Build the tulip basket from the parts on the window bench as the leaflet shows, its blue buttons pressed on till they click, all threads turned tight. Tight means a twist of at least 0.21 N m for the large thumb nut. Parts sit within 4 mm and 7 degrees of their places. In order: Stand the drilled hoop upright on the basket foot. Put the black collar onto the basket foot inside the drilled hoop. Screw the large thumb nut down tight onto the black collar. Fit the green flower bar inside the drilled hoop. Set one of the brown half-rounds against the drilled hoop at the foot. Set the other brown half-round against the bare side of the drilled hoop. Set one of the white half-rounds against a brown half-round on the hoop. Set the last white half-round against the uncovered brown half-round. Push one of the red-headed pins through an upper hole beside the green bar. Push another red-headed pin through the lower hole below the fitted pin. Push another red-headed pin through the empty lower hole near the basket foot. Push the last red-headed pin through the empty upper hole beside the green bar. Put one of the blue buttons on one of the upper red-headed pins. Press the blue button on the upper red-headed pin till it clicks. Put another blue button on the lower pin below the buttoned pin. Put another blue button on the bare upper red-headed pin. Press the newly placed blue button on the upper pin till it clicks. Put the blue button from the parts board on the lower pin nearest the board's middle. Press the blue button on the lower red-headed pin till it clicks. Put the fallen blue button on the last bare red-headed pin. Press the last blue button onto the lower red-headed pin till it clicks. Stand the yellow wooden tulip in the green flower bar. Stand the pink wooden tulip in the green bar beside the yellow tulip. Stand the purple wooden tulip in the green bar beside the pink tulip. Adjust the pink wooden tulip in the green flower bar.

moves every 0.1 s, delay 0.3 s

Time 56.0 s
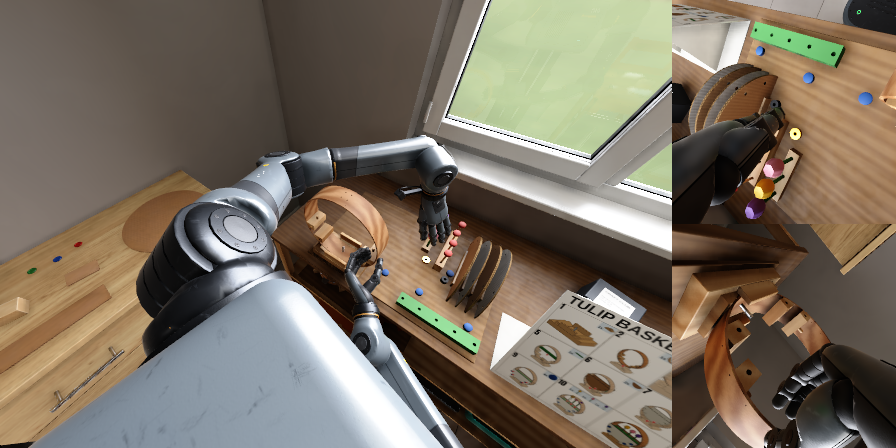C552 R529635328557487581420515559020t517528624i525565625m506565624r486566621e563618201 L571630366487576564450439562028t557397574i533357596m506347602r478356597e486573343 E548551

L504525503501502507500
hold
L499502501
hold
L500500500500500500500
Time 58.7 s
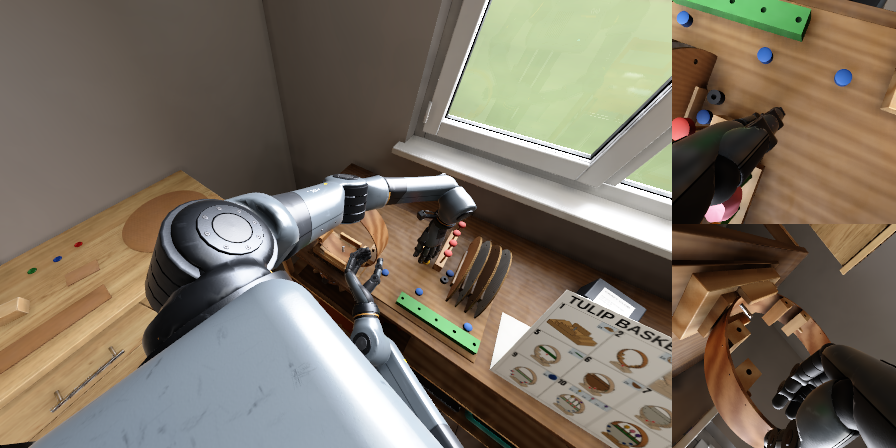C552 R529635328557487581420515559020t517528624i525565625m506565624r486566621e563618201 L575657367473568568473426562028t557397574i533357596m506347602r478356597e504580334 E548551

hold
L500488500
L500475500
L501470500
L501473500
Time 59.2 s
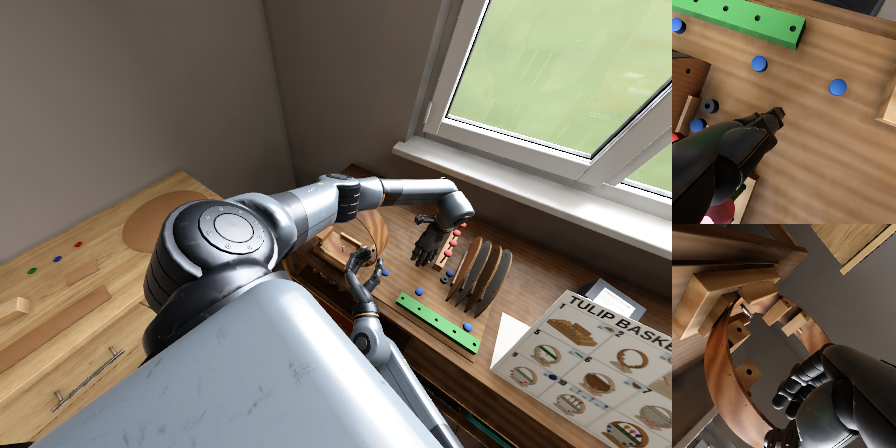C552 R529635328557487581420515559020t517528624i525565625m506565624r486566621e563618201 L573657365472567569474426562029t557397574i533357596m506347601r478356597e503579334 E548551

L500484500
L500495500
hold
hold
L505499508499503502500
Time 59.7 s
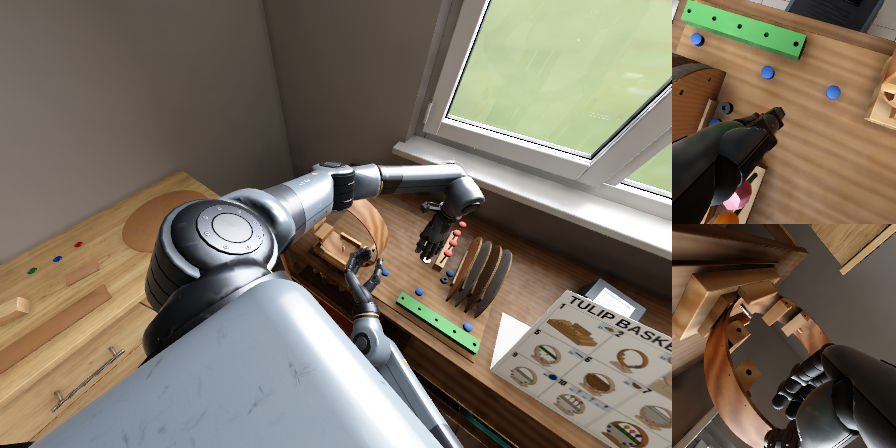C552 R529635328557487581420515559020t517528624i525565625m506565624r486566621e563618201 L574645365472567569474426562029t557397574i533357596m506347601r478356597e501575338 E548551

L510498516499506504500
L516497517499505504500
L517497514500503502500
L511498507
L504499502
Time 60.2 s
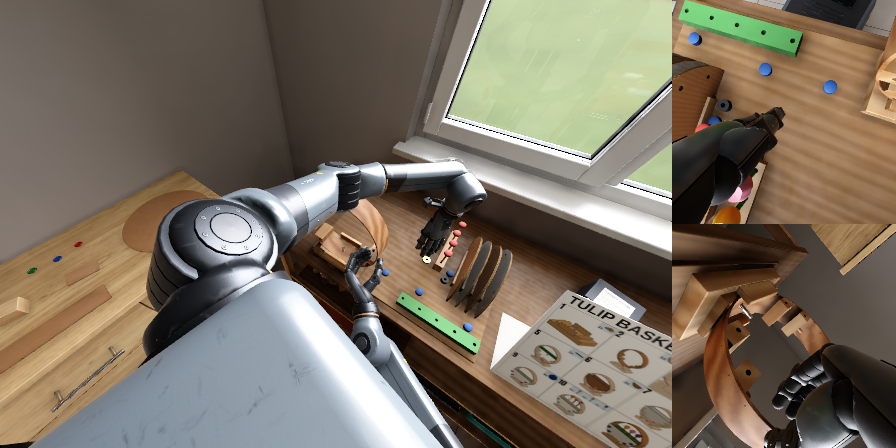C552 R529635328557487581420515559020t517528624i525565625m506565624r486566621e563618201 L577645370473567570480426564029t557397574i533357596m506347601r478356597e509573334 E548551

hold
hold
hold
hold
hold
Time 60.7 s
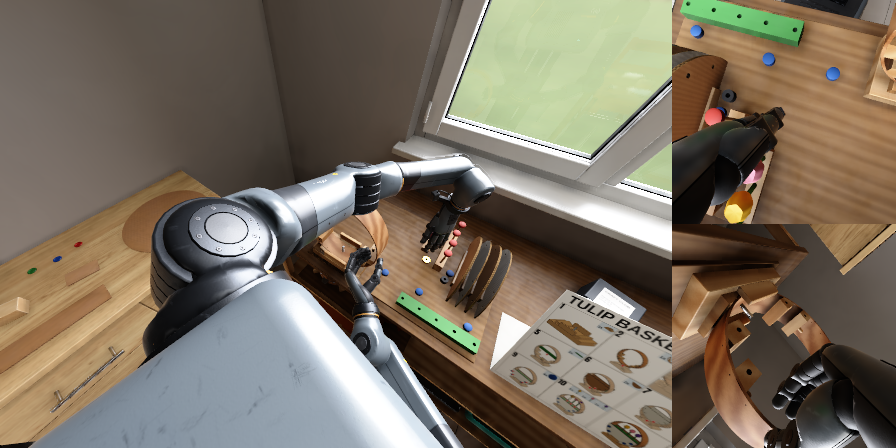C552 R529635328557487581420515559020t517528624i525565625m506565624r486566621e563618201 L581644373474566570482425564029t557397574i533357596m506347601r478356597e513571332 E548551

L499500500
L499502500
L499513500499500500500
L499525500499501500500
L499526500
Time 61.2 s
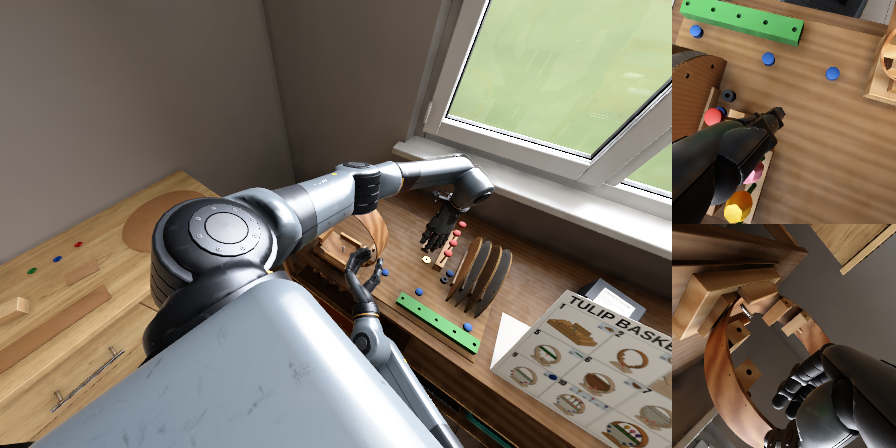C552 R529635328557487581420515559020t517528624i525565625m506565624r486566621e563618201 L581644373474566570482425564029t557397574i533357596m506347601r478356597e513572332 E548551

L499520500
L500514500
L499511499
L496506493
L491503487
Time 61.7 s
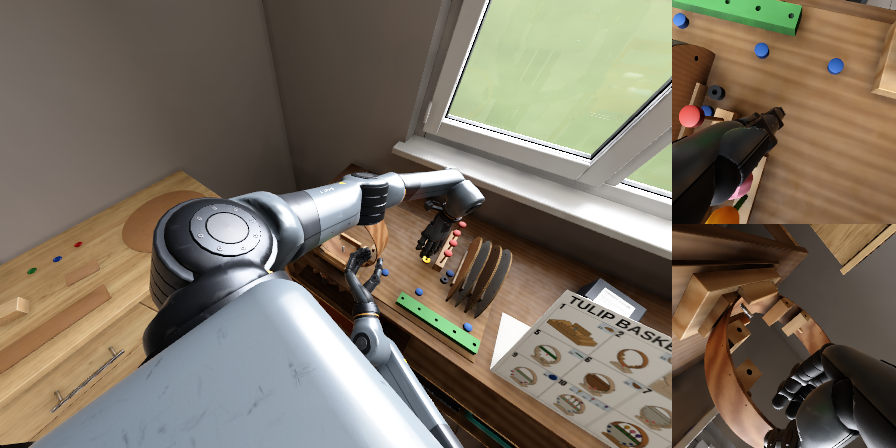C552 R529635328557487581420515559020t517528624i525565625m506565624r486566621e563618201 L580656373474567570482426565029t557397574i533357596m506347601r478356597e517575327 E548551

L487502484
L485503483
L491502489m500498497
L496502495
L500500499
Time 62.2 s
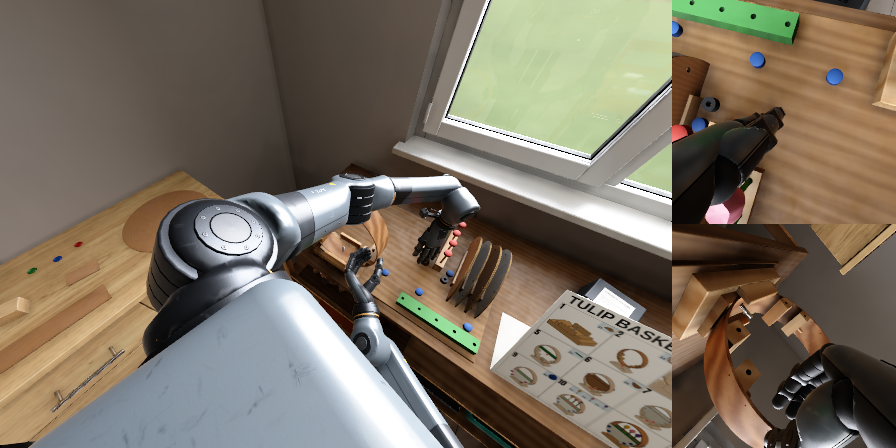C552 R529635328557487581420515558020t517528624i525565625m506565624r486566621e563618201 L576657367475567569481426565027t557397574i533357596m506349604r478356597e508578332 E548551

hold
Lm500500501
hold
hold
L500499500
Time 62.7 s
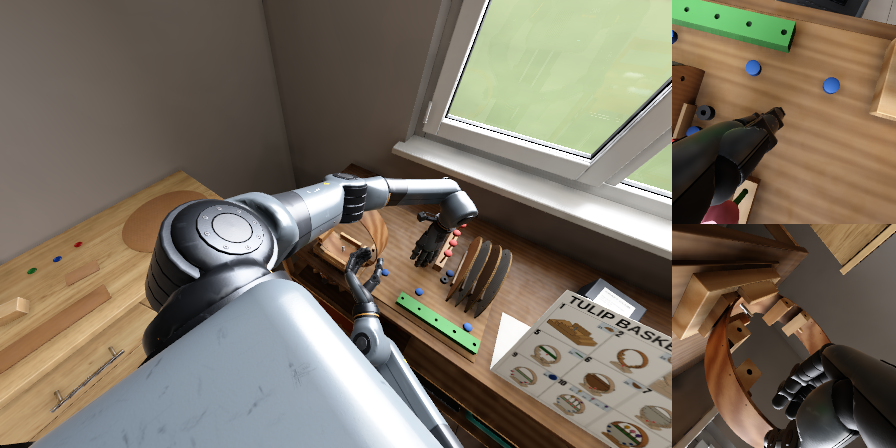C552 R529635328557487581420515559020t517528624i525565625m506565624r486566621e563618201 L575657366474567570482426565029t557397574i533357596m506347601r478356597e507579333 E548551

hold
hold
hold
L500488500
L500475500
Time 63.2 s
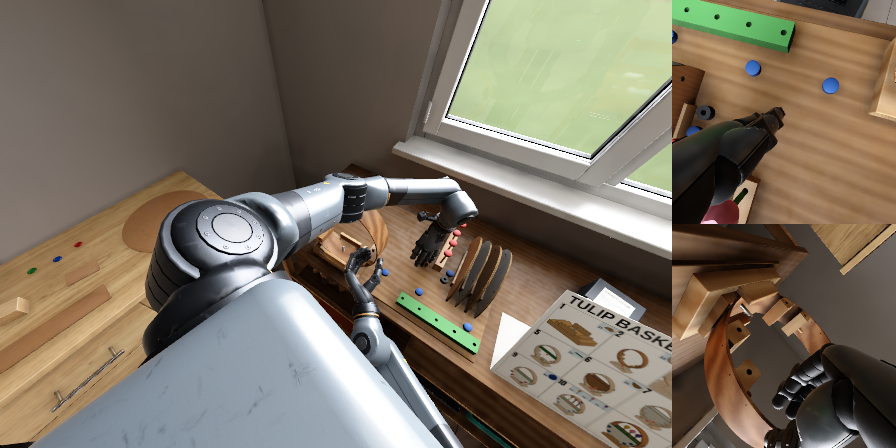C552 R529635328557487581420515559020t517528624i525565625m506565624r486566621e563618201 L575657366474567570482426565028t557397574i533357596m506347602r478356597e507578333 E548551

L501470500
L501473500e494494506
L500483500
hold
hold
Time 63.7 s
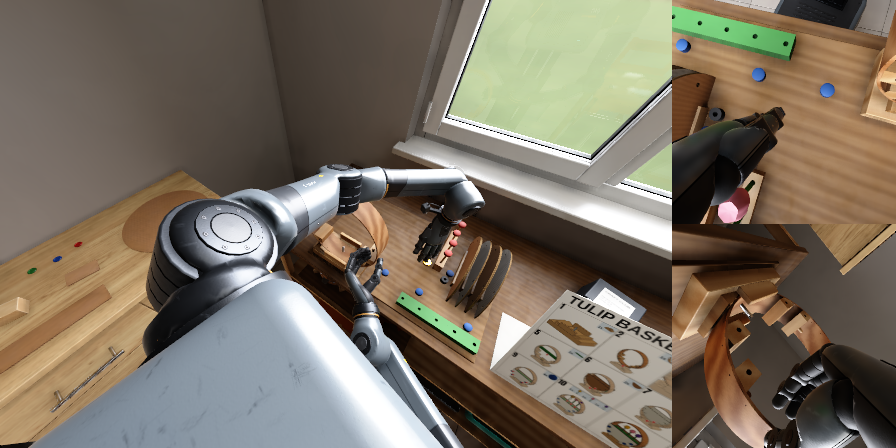C552 R529635328557487581420515558020t517528624i525565625m506565624r486566621e563618201 L575646366475567570482426565028t557397574i533357596m506347602r478356597e504575336 E548551

hold
hold
hold
L501500499
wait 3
L498490502500495501500
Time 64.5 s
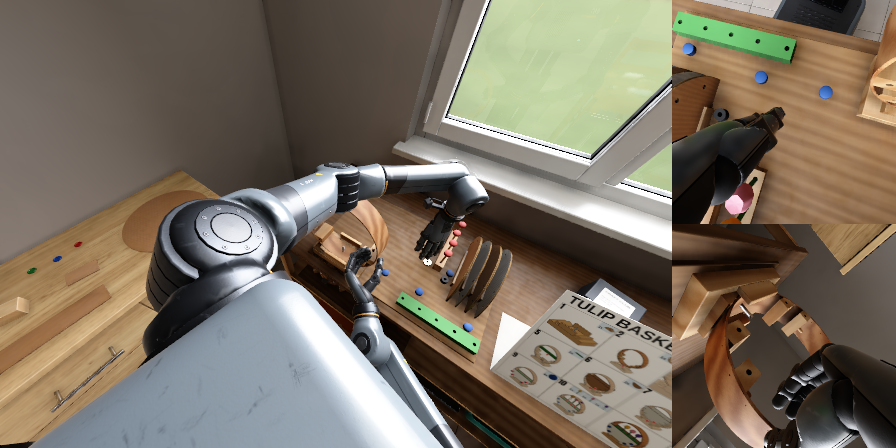C552 R529635328557487581420515559020t517528624i525565625m506565624r486566621e563618201 L575644365474567570482426565028t557397574i533357596m506347602r478356597e504575336 E548551

L496478505500489502500
L499467505500485501500
L504462503500483501500
L506469501501485501500
L507479498501488501500
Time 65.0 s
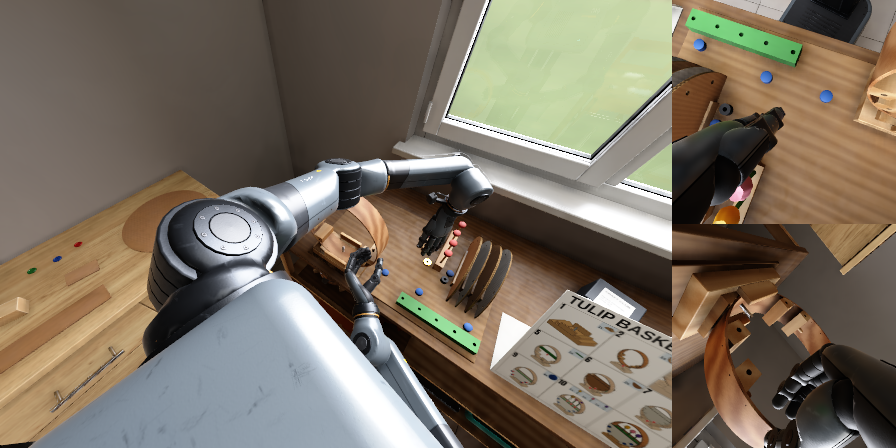C552 R529635328557487581420515559020t517528624i525565625m506565624r486566621e563618201 L574636367464567565474426562028t557397574i533357596m506347602r478356597e505571337 E548551

L505490498500493501500
L502497499500498500500
hold
L499500501
hold
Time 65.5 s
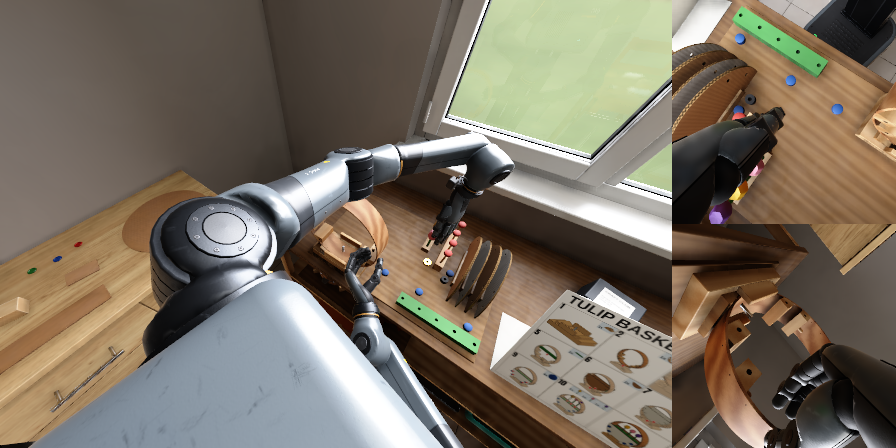C552 R529635328557487581420515559020t517528624i525565625m506565624r486566621e563618201 L576626366452566558465425556028t557397574i533357596m506347602r478356597e509566337 E548551

hold
hold
L500516500
L499532500
L498541499
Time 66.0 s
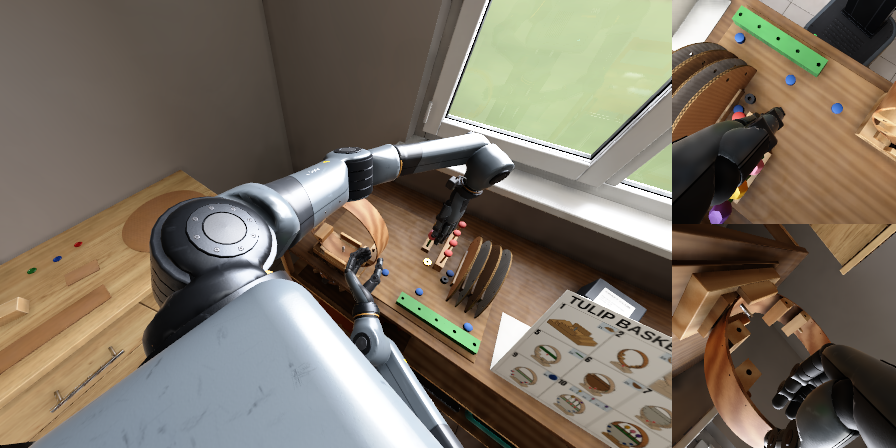C552 R529635328557487581420515559020t517528624i525565625m506565624r486566621e563618201 L576626367452566558465425556028t557397574i533357596m506347602r478356597e509566337 E548551

L499543499
L499543499
L499538499
L499528499
L499518499
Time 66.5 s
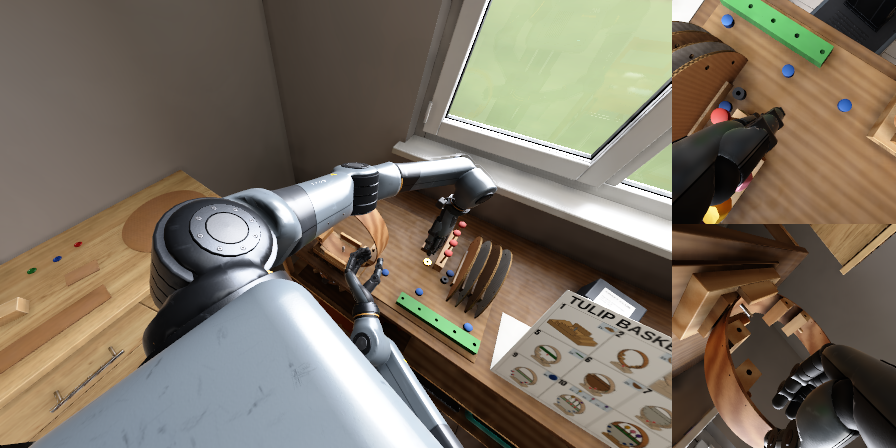C552 R529635328557487581420515559020t517528624i525565625m506565624r486566621e563618201 L575647366452566558465425556028t557397574i533357596m506347602r478356597e514573331 E548551

L498511497
L496508494
L491505489m500499498
L486504484m500499498
L488504489m500499499
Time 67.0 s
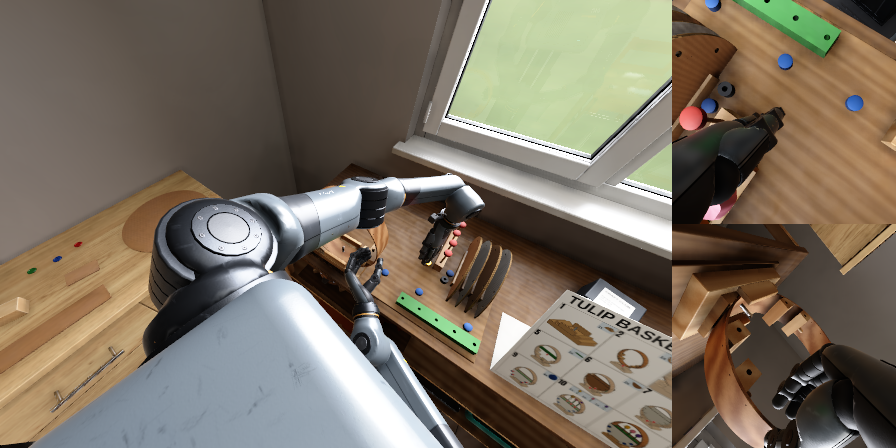C552 R529635328557487581420515559020t517528624i525565625m506565624r486566621e563618201 L575657365453567558464426556028t557397574i533357596m506348603r478356597e515577328 E548551

Lm500500501
Lm500501501
Lm500502502
L500498500m500504504
L500488501m500499498
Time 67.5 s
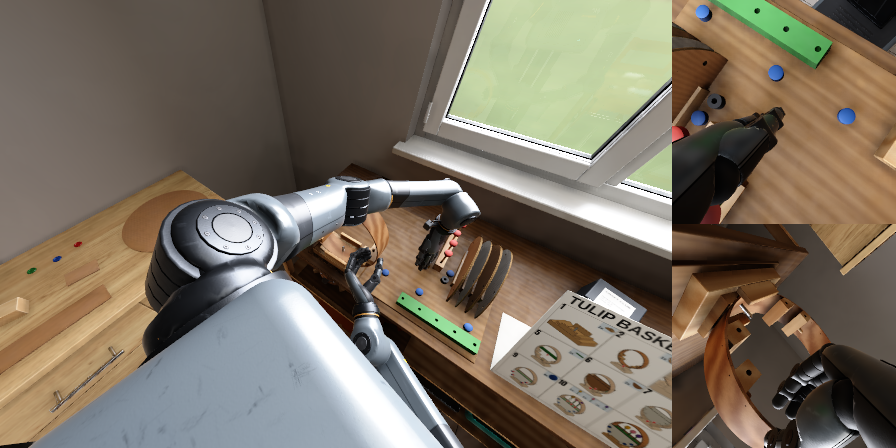C552 R529635328557487581420515559020t517528624i525565625m506565624r486566621e563618201 L571658361453567558464426556029t557397574i533357596m506346601r478356597e508579331 E548551

L500477501500500500500m500497495
L501471500
L501472499
L501483499m500497496
L500495500500499500500
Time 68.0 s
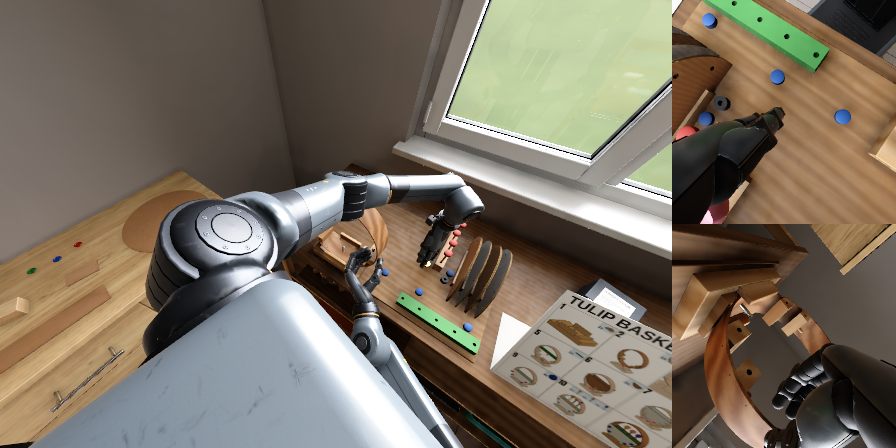C552 R529635328557487581420515558020t517528624i525565625m506565624r486566621e563618201 L571649360453567558464426556027t557397574i533357596m506350605r478356597e506576334 E548551

Lm500500499
hold
L499500497m500496495
L497500485499501500500m500495494
L497500472
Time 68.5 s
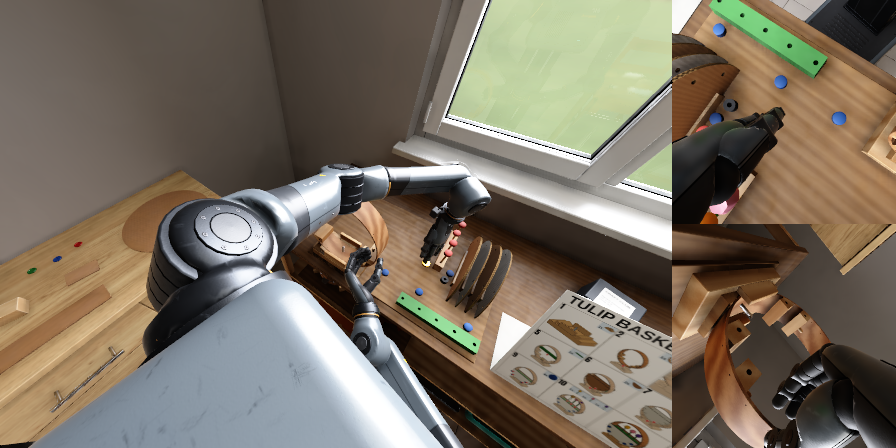C552 R529635328557487581420515559020t517528624i525565625m506565624r486566621e563618201 L571645360452567557464426556026t557397574i533357596m506352608r478356597e505575335 E548551

L513497467500498500500
L531493470502494498500e527502483
L536496481504491498500
L529501493504490498500
L516501500
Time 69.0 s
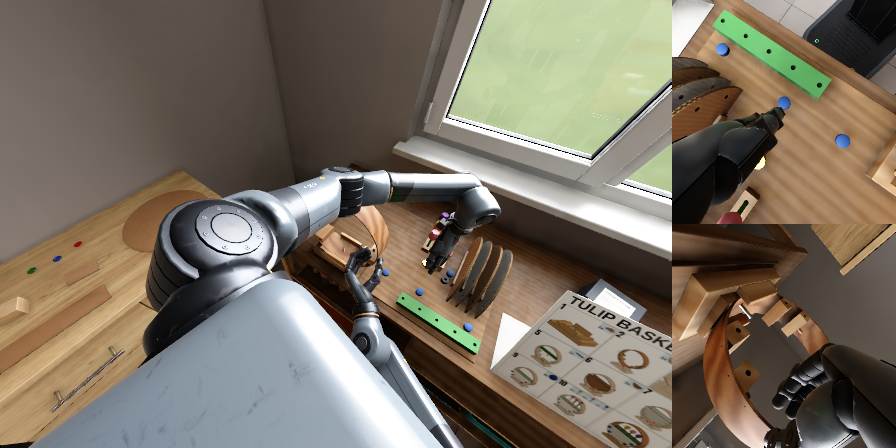C552 R529635328557487581420515559020t517528624i525565625m506565624r486566621e564618201 L577644347452567556461426555027t558397574i533357596m506350605r478356597e509577332 E548551

L504500501
hold
hold
hold
hold
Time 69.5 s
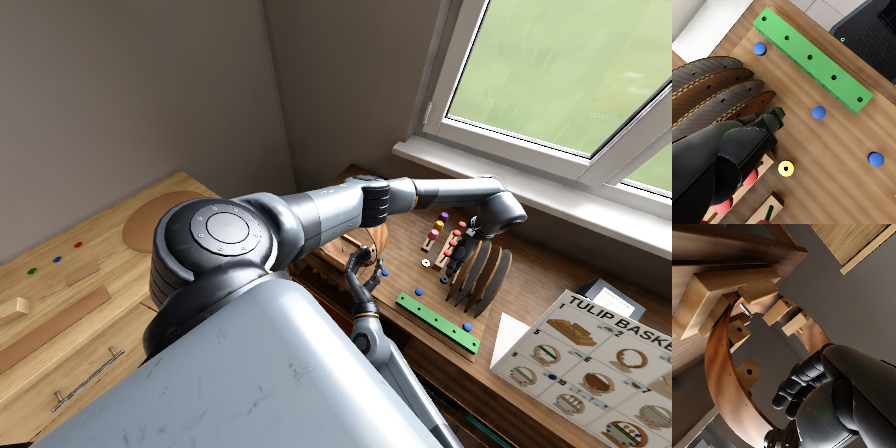C552 R529636328557487581420515559020t517528624i525565625m506565624r486566621e563618201 L585644346448566554455425548027t558397574i533357596m506350605r478356597e517575327 E548551

L500513501
L500526501
L500526500500499500500
L501519499
L500514499
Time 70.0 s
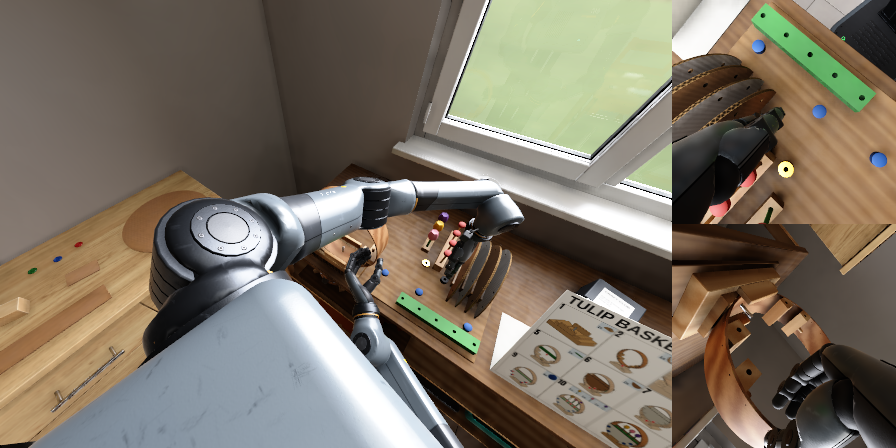C552 R529636328557487581420515559020t517528624i525565625m506565624r486566621e563618201 L585650346448566554455425548027t557397574i533357596m506350605r478356597e519577325 E548551

L499510499
L494506495
L490503491
L484502491m500497496
L479502492m500497495
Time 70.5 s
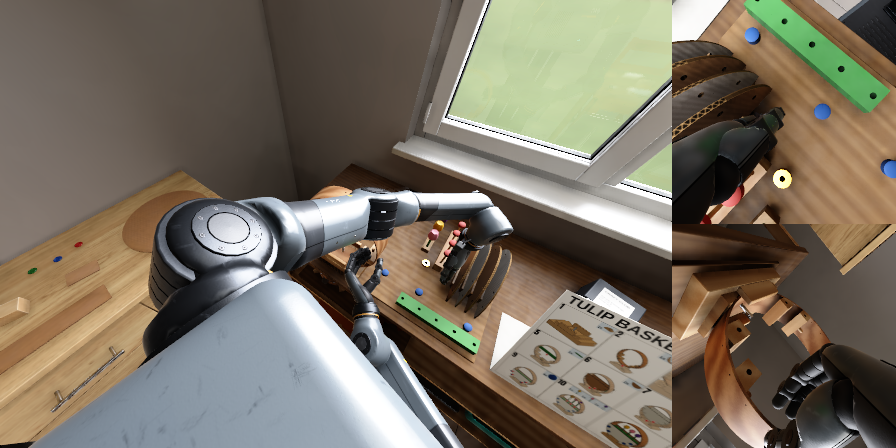C552 R529636328557487581420515559020t517528624i525565625m506565624r486566621e563618201 L584657345448567553454425548027t558397574i533357596m506350605r478356597e519579323 E548551

L477502495m500497495
L477501498501500502500m500497495
L485501500m500497495
L494501500m500498495
Lm500498495
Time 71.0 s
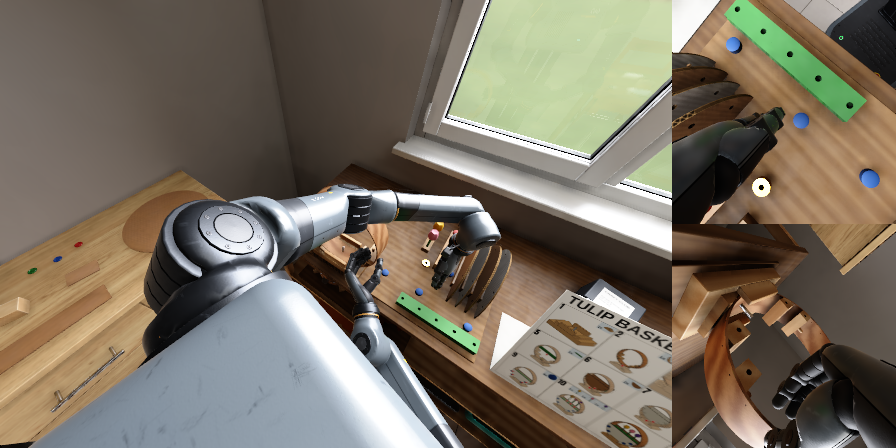C552 R529636328557487581420515558020t517528624i525565625m506565624r486566621e563618201 L574657341449567553453426548028t558397574i533357596m506348603r478356597e507583330 E548551

Lm500501498
L499500500m500500497
L499489500
L500476500500500500500m500499499
L502469499m500500502
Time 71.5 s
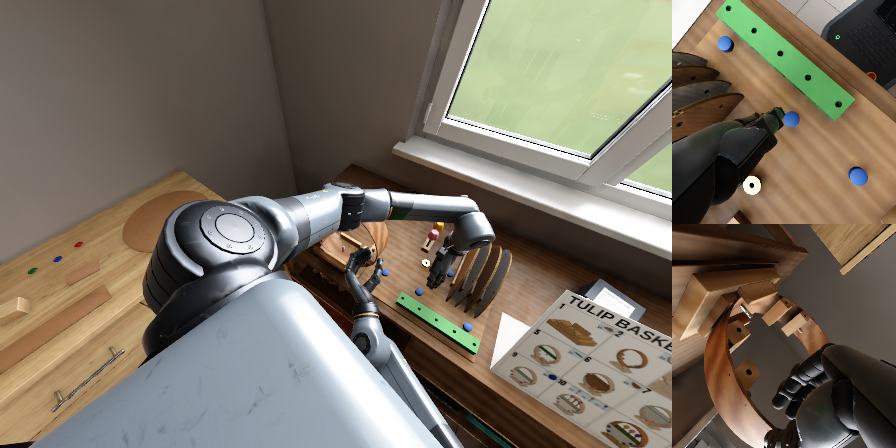C552 R529636328557487581420515559020t517528624i525565625m506565624r486566621e563618201 L573657341448567553453426548028t558397574i533357596m506347599r478356597e506583331 E548551

L501471499m500501504
L501483499500500500500m500502505
L501494501
Lm500500501
L500500500m500499499
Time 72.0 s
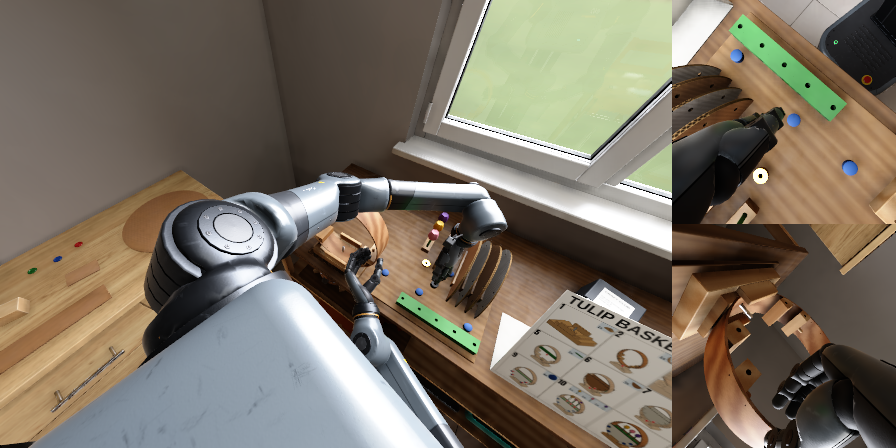C552 R529636328557487581420515559020t517528624i525565625m506565624r486566621e563618201 L573644341449567553453426548028t558397574i533357596m506347601r478356597e504578334 E548551

L499499498
L494492491497504500500
L490486483493508499500
L491482473491512498500
L494483465490514498500
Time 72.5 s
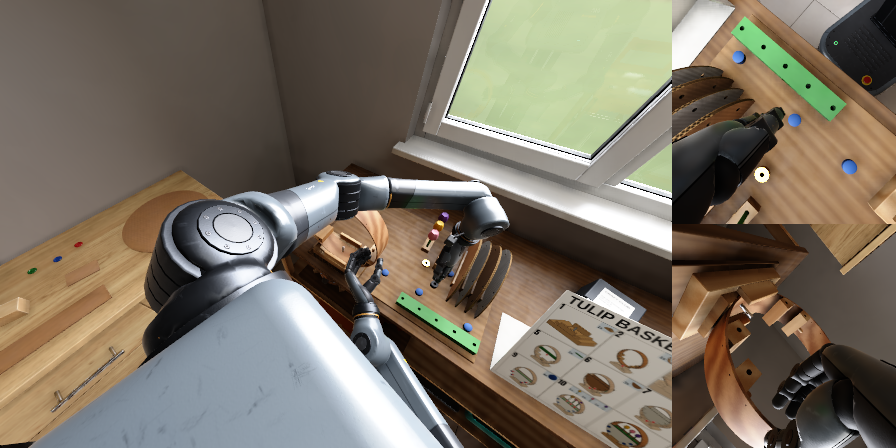C552 R529636328557487581420515559020t517528624i525565625m506565624r486566621e563618201 L572643340450568553454427551029t558397574i533357596m506347601r478356597e503578335 E548551

L500487466492513498500
L504492472494511499500
L504497484497506500500
hold
L500500500
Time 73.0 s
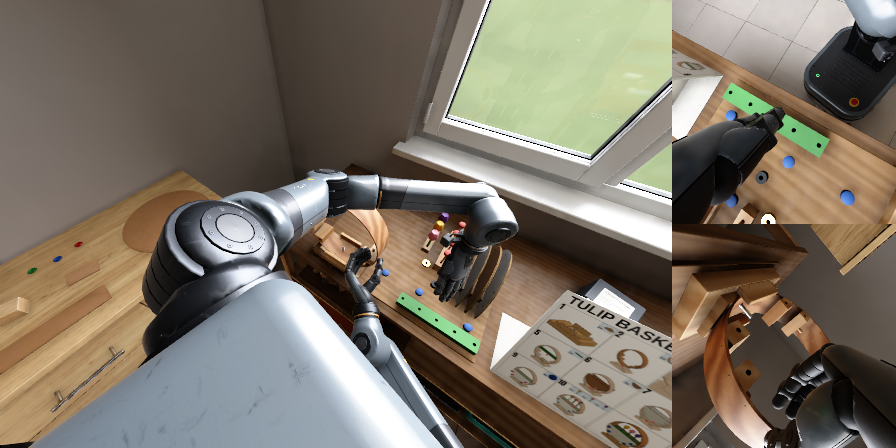C552 R529636328557487581420515559020t517528624i525565625m506565624r486566621e563618201 L571636324465577553466437570029t558397574i533357596m506347601r478356597e499579337 E548551

hold
L500498500500500499500
L502487500499502498500
L504474501499504496500
L505462503499505493500e495491507
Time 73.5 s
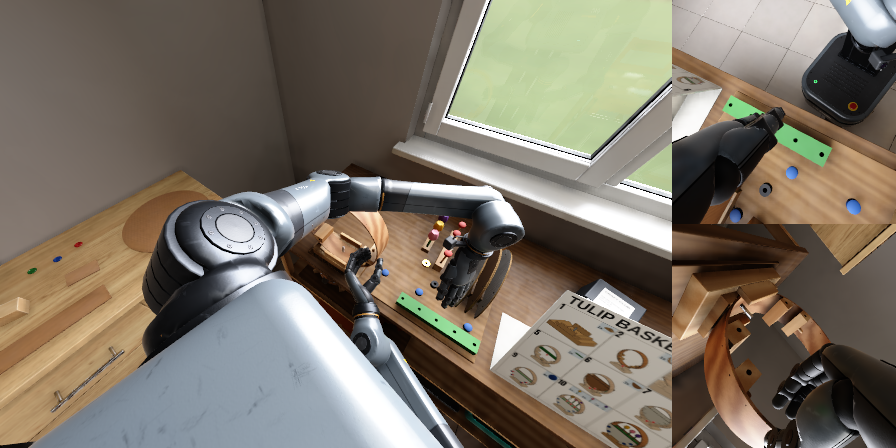C552 R529636328557487581420515559020t517528624i525565625m506565624r486566621e563618201 L571635322466578553467438571029t558397574i533357596m506347601r478356597e499579336 E548551

L505454504499506492500
L505449504498507491500
L506447505498507491500
L506449505498507492500
L505452505499506492500
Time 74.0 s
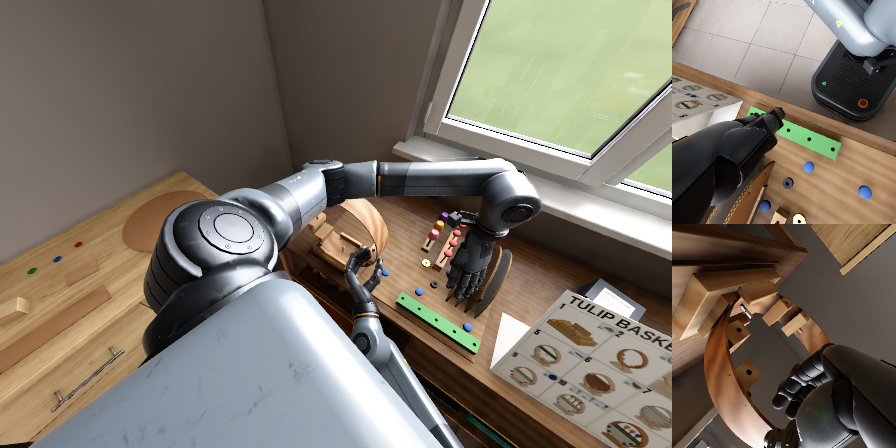C552 R529635328557487581420515558020t517528624i525565625m506565624r486566621e563618201 L574614324482583553467444576029t558397574i533357596m506347601r478356597e496573341 E548551

L504459504499505493500
L503469503499504495500
L502483501500503497500
L501495500500501499500
L501500500
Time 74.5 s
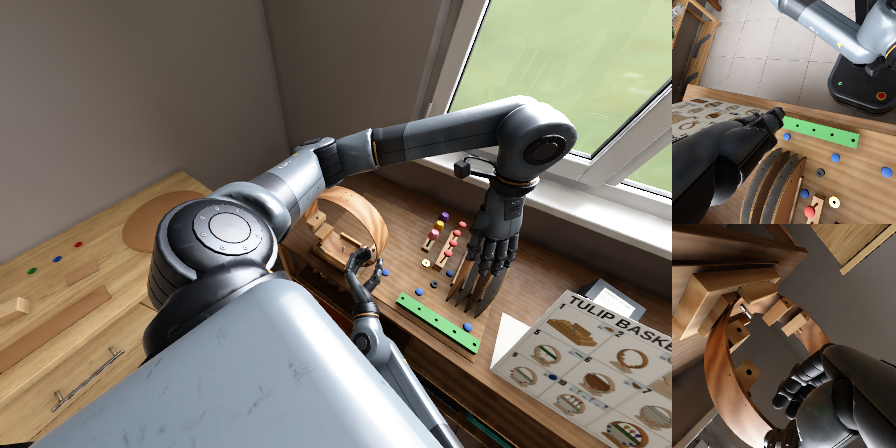C552 R529635328557487581420515559020t517528624i525565625m506565624r486566621e563618201 L577590326500585552469450581029t558397574i533357596m506347601r478356597e495565344 E548551

hold
hold
L500500499500501500500
L501500496499503499500
L502500493497505498500
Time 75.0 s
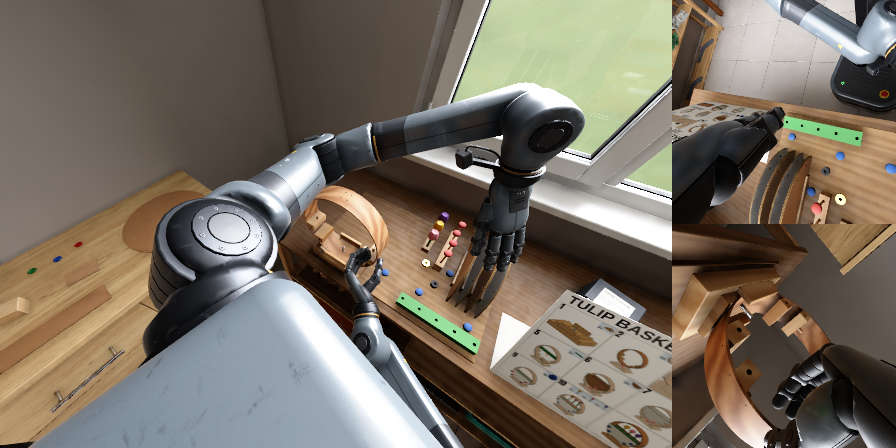C552 R529635328557487581420515559020t517528624i525565625m506565624r486566621e563618201 L577589326501585552469451581029t558397574i533357596m506347601r478356597e495564344 E548551

L502500489495508497500e498499501
L503499486494512496500e496498502
L504498482493514494500e495499502
L504497478491516493500e494499502
L504495475489518491500e493500502
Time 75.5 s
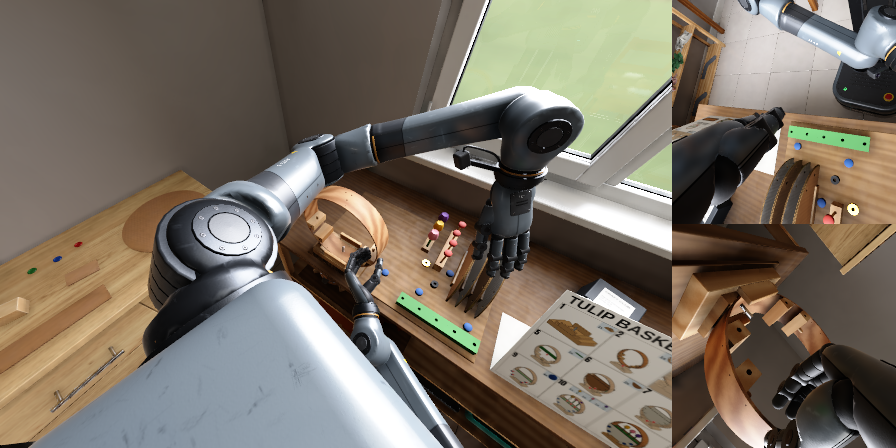C552 R529635328557487581420515558020t517528624i525565625m506565624r486566621e563618201 L579589321511588546478457588029t558397574i533357596m506347601r478356597e494564344 E548551

L505493471487520489500e493500502
L505490469486520487500e493499502
L504487467485520485500e492499502
L504483465484519484500e493499502
L505478466482518482500e491498503
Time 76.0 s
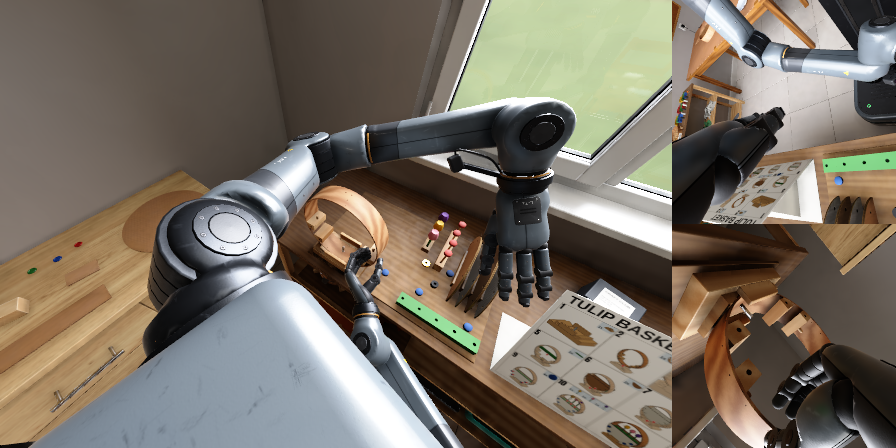C552 R529635328557487581420515559020t517528624i525565625m506565624r486566621e563618201 L582585305540590518505478597029t557397574i533357596m506347601r478356597e491564345 E548551

L506473468481515479500e489498503
L507470472480512478500e490499502
L508467477480508477500e489499502
L511465484480503477500e489498502
L514465493480498477500e488498502
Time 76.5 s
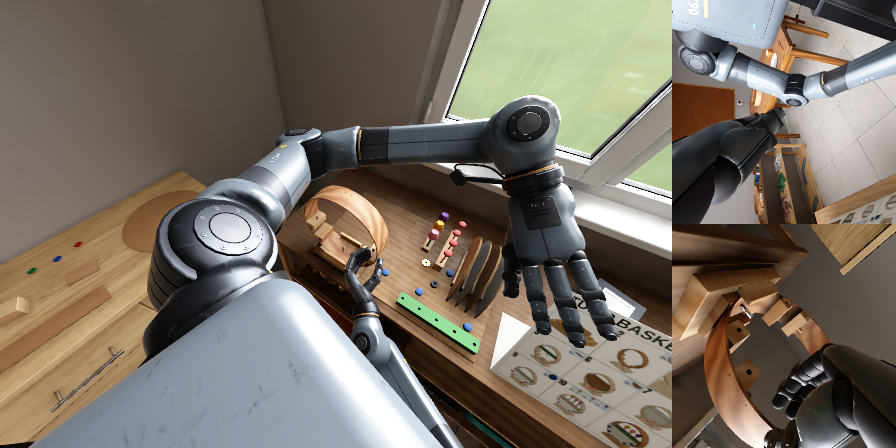C552 R529635328557487581420515559020t517528624i525565625m506565624r486566621e563618201 L586572286567569474533504594029t557397574i533357596m506347601r478356597e486562347 E548551

L518467503482493479500e487498502
L522470513482487482500e489500501
L526470522481481487500e491503500
L530473531479476494500e494507499
L530481537478473501500e495507499
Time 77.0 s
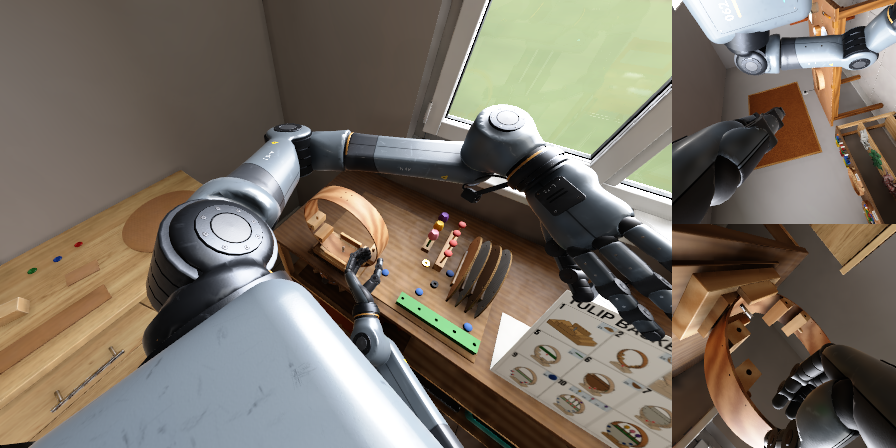C552 R529636328557487581420515559020t517528624i525565625m506565624r486566621e563618201 L595552284589526463531524592029t557397574i533357596m506347601r478356597e480561348 E548551

L527496540479473507500e495509498
L522513540482475513500e495510498
L516529536485477519500
L510541529488480523500e496510498
L505541521492484525500e501507498
